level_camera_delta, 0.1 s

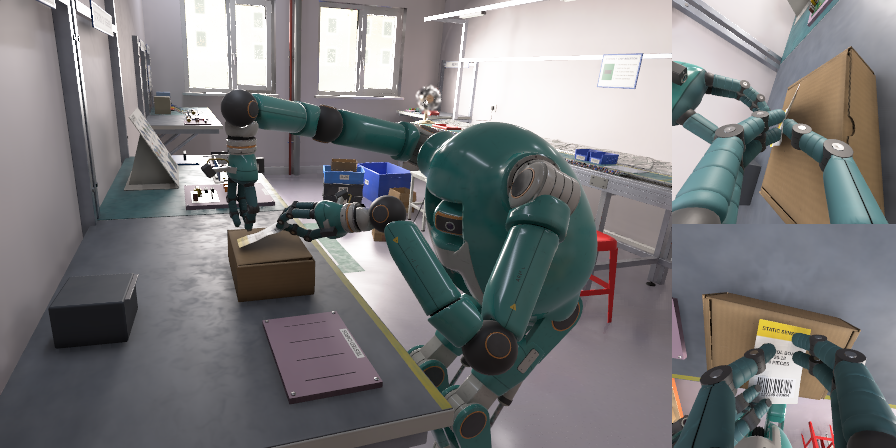R -182 308 949, 2 100 2, -54 -1 84, 17, tips 0 -18 146, 12 17 147, -12 17 147. L -95 315 956, -86 26 43, 42 84 34, 0, tips 0 5 145, 12 -7 147, -12 -9 146. Base. Camera 440, 1 31 95, 100 -4 0

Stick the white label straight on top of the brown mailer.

R501506501500500500499t500500500i500500500m500500500 L500500500500500500501t500492496i500508497m500506498 B500500500
